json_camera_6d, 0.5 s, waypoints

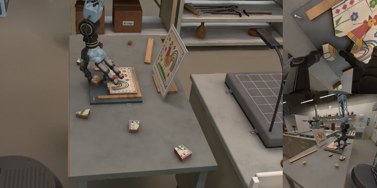R -226 -79 1754, 3 84 55, 93 17 -32, 50, tips 0 -33 176, 30 127 155, 0 40 178, -30 126 155. Base. Camera 1013, 7 -81 -58
{"arm": {"position": [-0.226, -0.079, 1.754], "rotation": [0.361, -0.522, 0.773, 0.932, 0.173, -0.318], "gripper": 0.050, "thumb": [0.000, -0.033, 0.176], "index": [0.030, 0.127, 0.155], "middle": [0.000, 0.040, 0.178], "ring": [-0.030, 0.126, 0.155]}, "base": [0.000, 0.000, 0.000]}

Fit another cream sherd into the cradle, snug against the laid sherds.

{"arm": {"position": [-0.236, -0.087, 1.743], "rotation": [0.360, -0.521, 0.774, 0.875, -0.100, -0.473], "gripper": 0.049, "thumb": [0.000, -0.033, 0.176], "index": [0.030, 0.127, 0.155], "middle": [0.000, 0.040, 0.179], "ring": [-0.030, 0.126, 0.155]}, "base": [0.000, 0.000, 0.000]}
